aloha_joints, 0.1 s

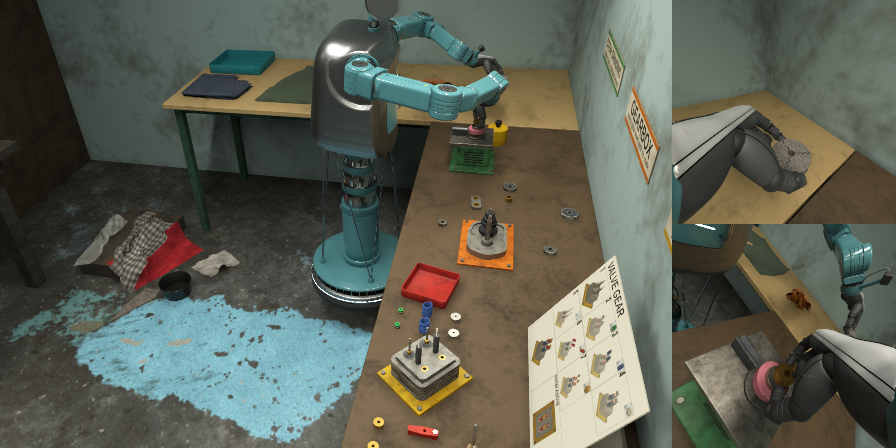R joints 92 24 -94 88 114 -58 -51, 454 -4 154, 0 0 -100, -28 96 0, 21, tips 17 22 106, 17 71 107, 6 44 74. L joints 73 73 -80 130 20 -83 151, 521 355 197, 67 -22 -71, -32 -95 -1, 35, tips 15 -12 125, 15 -79 125, 7 -45 63. Torso joints 306. Base. Camera 458 -1973 1086, -23 78 -58, 97 24 -5
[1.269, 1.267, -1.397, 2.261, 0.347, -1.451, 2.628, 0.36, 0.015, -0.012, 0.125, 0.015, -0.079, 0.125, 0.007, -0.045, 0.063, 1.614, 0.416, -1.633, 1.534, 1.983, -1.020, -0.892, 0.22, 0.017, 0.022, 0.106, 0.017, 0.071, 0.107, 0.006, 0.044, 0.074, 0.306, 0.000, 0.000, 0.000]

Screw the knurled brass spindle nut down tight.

[1.269, 1.268, -1.397, 2.262, 0.347, -1.451, 2.628, 0.21, 0.016, -0.031, 0.122, 0.017, -0.060, 0.122, 0.007, -0.045, 0.062, 1.573, 0.244, -1.557, 1.249, 2.087, -1.388, -1.421, 0.22, 0.016, 0.022, 0.106, 0.017, 0.072, 0.107, 0.006, 0.043, 0.074, 0.306, 0.000, 0.000, 0.000]
